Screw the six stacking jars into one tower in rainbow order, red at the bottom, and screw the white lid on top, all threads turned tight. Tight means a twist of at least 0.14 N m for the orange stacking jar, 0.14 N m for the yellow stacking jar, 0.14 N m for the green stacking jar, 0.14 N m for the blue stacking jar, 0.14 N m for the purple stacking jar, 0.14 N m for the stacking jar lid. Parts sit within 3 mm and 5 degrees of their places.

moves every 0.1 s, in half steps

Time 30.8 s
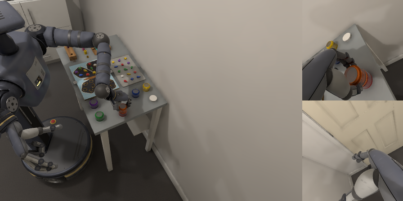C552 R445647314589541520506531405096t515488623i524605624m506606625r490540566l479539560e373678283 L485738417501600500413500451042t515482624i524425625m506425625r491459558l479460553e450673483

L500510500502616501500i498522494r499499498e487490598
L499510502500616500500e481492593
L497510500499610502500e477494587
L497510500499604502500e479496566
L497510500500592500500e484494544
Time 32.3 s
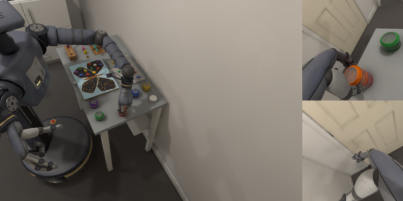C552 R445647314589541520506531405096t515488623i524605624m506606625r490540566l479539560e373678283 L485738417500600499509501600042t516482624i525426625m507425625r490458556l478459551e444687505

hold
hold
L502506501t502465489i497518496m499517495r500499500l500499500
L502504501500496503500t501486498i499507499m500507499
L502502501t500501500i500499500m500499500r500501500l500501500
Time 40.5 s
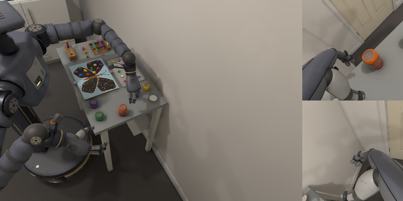C552 R469686344549554569571521433072t515504624i524590625m506591625r490540566l479539559e373699287 L496728434500600500463500593073t515498624i524410626m506409625r490459562l478461556e439675518

R543568564490456497500 L560512591500448500500t500499500r500500502e478490539
R536566563490460497500e534482497 L557512588500450500500r500500502
R532568571491460495500e554538519 L560512594500448500500r500500502l500500502
R535570583491458492500e568576538 L562516595500448500500
R536574592489456491500 L557520585501458498500r500500502
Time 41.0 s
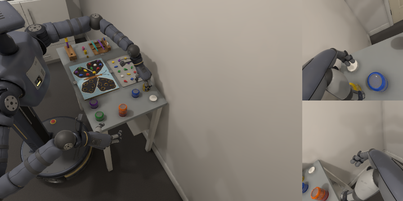C552 R478705364521559578593513465072t515503624i524590625m506591625r490540566l479539559e384703290 L513731459500600499423500564072t515497624i524410626m506409625r490459565l479461559e434673526

R535578596490456490500 L544522570501472498500
R531578598492458488500 L527522543
R531578598493462489500 L513520519
R528578595495468491500 L503512505
R522578593496476492500 L500504500
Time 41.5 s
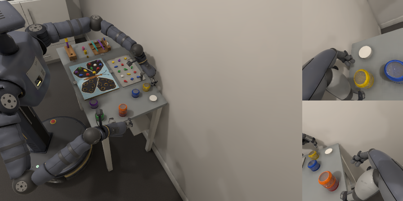C552 R485724388499563577600503499072t515503624i524590625m506591625r490540566l479539559e401721306 L520736470500600500416500554072t515497624i524410626m506409625r490459566l479461559e434676527

R512570580
R505554563500498497500
R501538543
R498522524
R498510509
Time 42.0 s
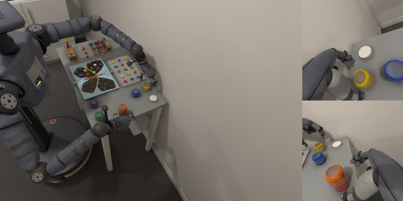C552 R487740406495564576600500507072t515503624i524590625m506591625r490540566l479539559e405730317 L520736470500600500416500554072t515497624i524410626m506409625r490459566l479461559e434676527

hold
hold
L500506500t500498500m500502500
L500514500t500495500i500503500m500505500
L501526498t500495500
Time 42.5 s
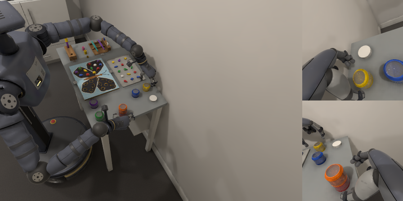C552 R487740406495564576600500506072t515503624i524590625m506591625r490540566l479539559e404730317 L520738470500600500416500554069t515495624i524410626m506411625r490459566l479461559e434677527

L501534498t500495500i500504500m500505500
L500536500t500495500i500504500m500505500
L500532500t500496500m500505500
L500522500t500496500i500504500m500505500
L500512500t500496500i500504500m500505500
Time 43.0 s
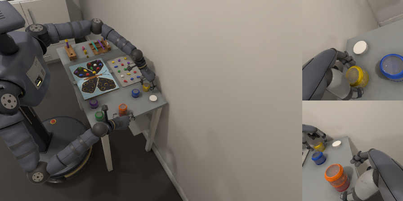C552 R487740406495564576600500506072t515503624i524590625m506591625r490540566l479539559e404730317 L520746470500600500416500554056t515488624i524416626m506419626r490459566l479461559e434681525

L500504500t500496500i500504500m500505500
Lt500496500i500505500m500505500
Lt500496500i500505500m500505500
Lt500501500i500505500m500502500
Li500506500m500500499
